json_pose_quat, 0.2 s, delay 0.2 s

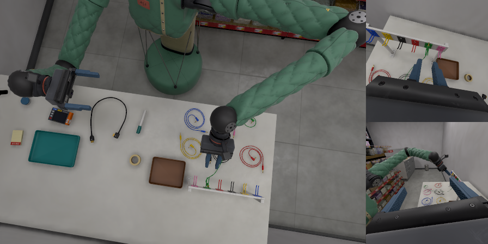R 658 2 1235, -22 97 -7, 96 23 18, 110. L 760 465 1090, 69 12 -72, 17 -99 0, 26. Camera 764 357 1869, -16 -6 -99, -31 95 -1
{"right": {"position": [0.658, 0.002, 1.235], "rotation": [0.491, -0.401, -0.612, -0.472], "gripper": 0.110}, "left": {"position": [0.760, 0.465, 1.090], "rotation": [0.033, -0.923, -0.077, -0.374], "gripper": 0.026}}

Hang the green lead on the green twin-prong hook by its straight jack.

{"right": {"position": [0.659, 0.003, 1.235], "rotation": [0.491, -0.401, -0.612, -0.473]}, "left": {"position": [0.754, 0.464, 1.094], "rotation": [0.033, -0.924, -0.078, -0.373]}}
